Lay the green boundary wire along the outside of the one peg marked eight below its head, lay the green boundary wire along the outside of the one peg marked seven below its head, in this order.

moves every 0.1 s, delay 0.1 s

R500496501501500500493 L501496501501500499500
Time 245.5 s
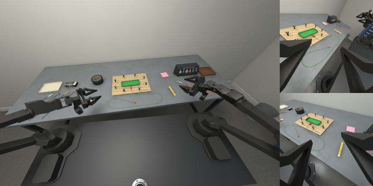C550 R573614369439546565564479574066 L436619347576533556560500420066

R497500503500499499500
R492506507498496497492
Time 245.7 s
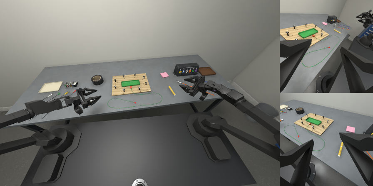C550 R573614369439546565564479574059 L436618347576533556560500420066

R484516513496493494500
R477524519494489491493
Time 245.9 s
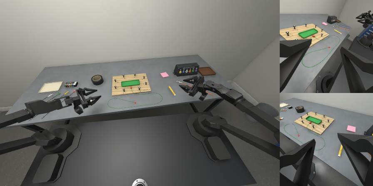C550 R572615369439548563561479576051 L436618347576533556560500420066

R471531524492487488500
R467537527490485486493
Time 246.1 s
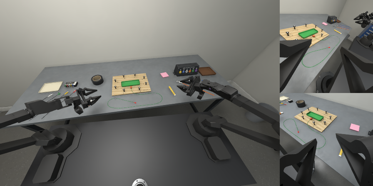C550 R569619371438552559557478579044 L436618347576533556560500420066

R464540528490483486500
R464543529490482485492
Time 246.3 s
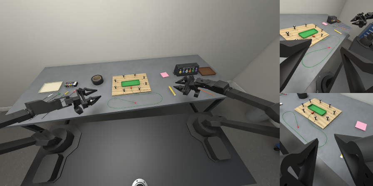C550 R563626376438562549547480586037 L436618347576533556560500420066

R463543530490482485500
R462543530489482484493
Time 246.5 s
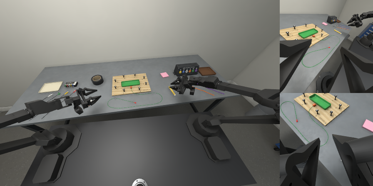C550 R558633380439569539537481591029 L436618347576533556560500420066

R462543530489482484500
R462543529489481484500
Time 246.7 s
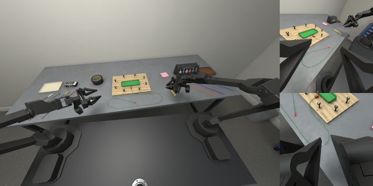C550 R553640384443577529527484595022 L436618347576533556560500420066

R464542527490482485500
R466540525490483486500
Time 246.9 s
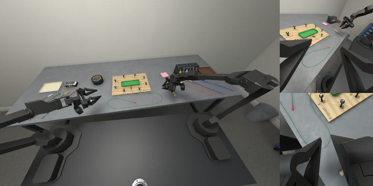C550 R547647388447583518516489598022 L436618347576533556560500420066

R471534521492485488500
R477527517493488490500
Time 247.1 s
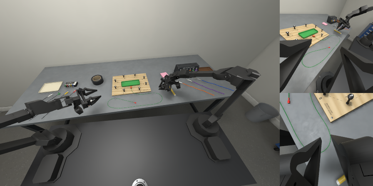C550 R543654392453588509507494600022 L436618347576533556560500420066

R483517513496491493500
R488509509498494496500
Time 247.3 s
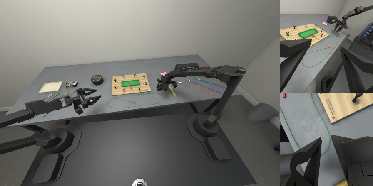C550 R540659394457590502500498600022 L436618347576533556560500420066

R492502507
hold
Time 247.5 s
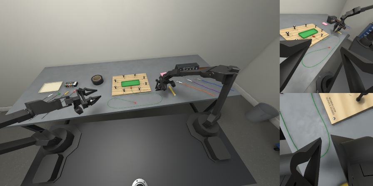C550 R538661395460591499497500600022 L436618347576533556560500420066

hold
hold
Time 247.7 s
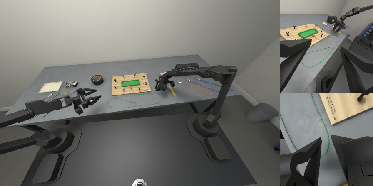C550 R538661395460592499497500600022 L436618347576533556560500420066

R496496503501500500497
R495502504500500500500
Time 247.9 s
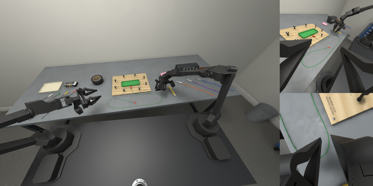C550 R538661395460592499497500600020 L436618347576533556560500420066

R493510505499499500497
R491519506498499501500
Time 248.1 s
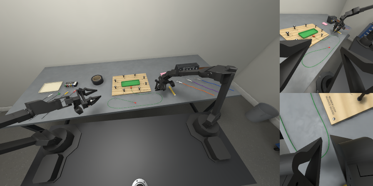C550 R538662395461592498497500600016 L436618347576533556560500420066

R490523506498499501500
R490523507
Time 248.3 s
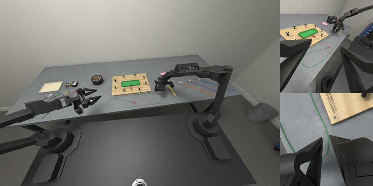C550 R537666396461592496496503600016 L436618347576533556560500420066

R491519507
R492512507
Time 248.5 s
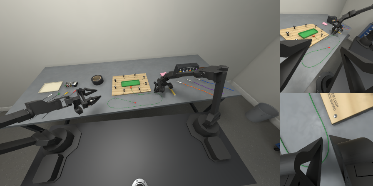C550 R536671396461592494496504600016 L436618347576533556560500420066

R493506506
hold
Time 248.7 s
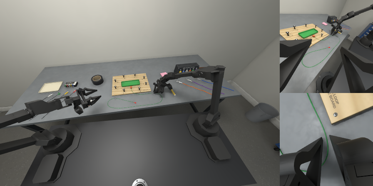C550 R536673396461592494496504600016 L436618347576533556560500420066

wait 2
R495498505
R495497505501500501494
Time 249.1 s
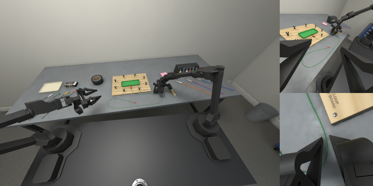C550 R536673396461592495496504600016 L436618347576533556560500420066

hold
hold
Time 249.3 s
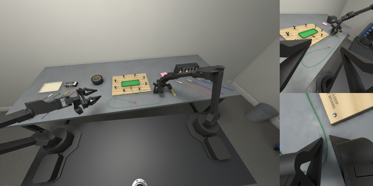C550 R536673397461592495496504600016 L436618347576533556560500420066

R496496503501500501497
hold
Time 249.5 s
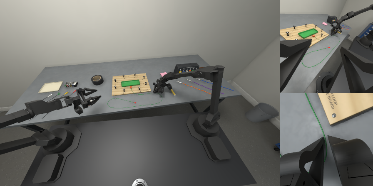C550 R535673397461592495496504600002 L436618347576533556560500420066

R496496502501500501497
hold
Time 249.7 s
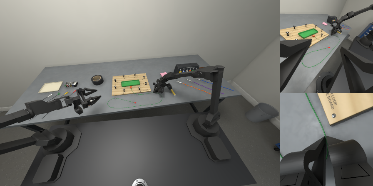C550 R535673397461592495496504600001 L436618347576533556560500420066

hold
R496494503
R496479505503500502500
R496465510505499503500
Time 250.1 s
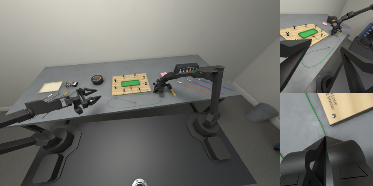C550 R535673397461592495496504600001 L436618347576533556560500420066

R501467519507495503500
R506472531510491504500
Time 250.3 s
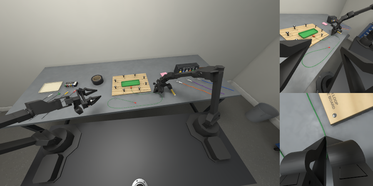C550 R536672397461592494495505600001 L436618347576533556560500420066

R508480543513487504500
R508485552515485504500
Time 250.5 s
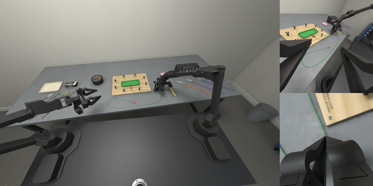C550 R536670399461592495491502600001 L436618347576533556560500420066

R503491554514485503500
R499493552514486502500
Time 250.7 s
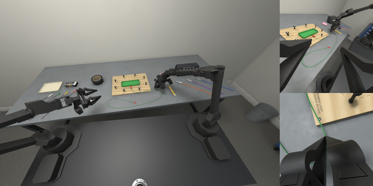C550 R538668408459591499481492598001 L436618347576533556560500420066

R496494544512488501500
R494494535510490501500
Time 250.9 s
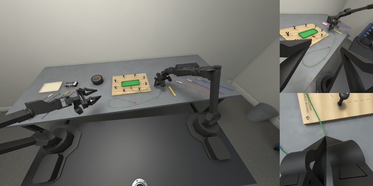C550 R538668416458591502474486595000 L436618347576533556560500420066

R494494525507493501500
R496493518505496501500
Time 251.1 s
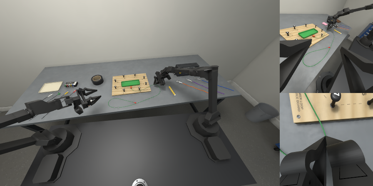C550 R537668420458591504468481593000 L436618347576533556560500420066

hold
hold
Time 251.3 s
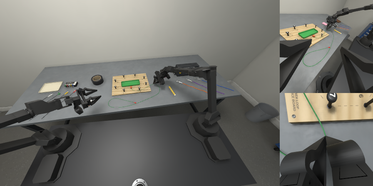C550 R537668422458591504467480592000 L436618347576533556560500420066

hold
hold
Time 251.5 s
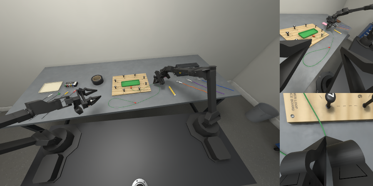C550 R537668423458591505466480592000 L436618347576533556560500420066

R494492511503497501500
R490492517505495501500
R485492524508493500500
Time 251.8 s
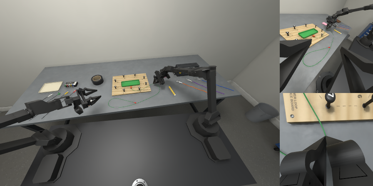C550 R536668423458591505466479592000 L436618347576533556560500420066

R482492529510491500500
R478492531511489500500
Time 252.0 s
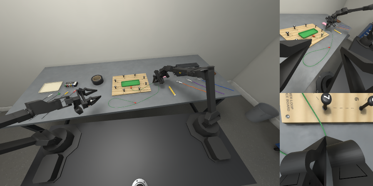C550 R535668426458590506463477590000 L436618347576533556560500420066

R476492530512488500500
R477493523510490500500
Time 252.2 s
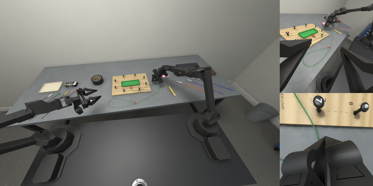C550 R532668430458590508458473587000 L436618347576533556560500420066

R483493515
hold
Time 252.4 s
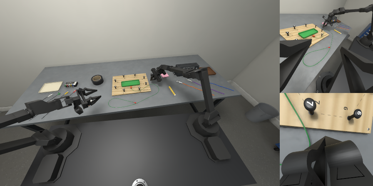C550 R529668434458590510453469583000 L436618347576533556560500420066

hold
hold
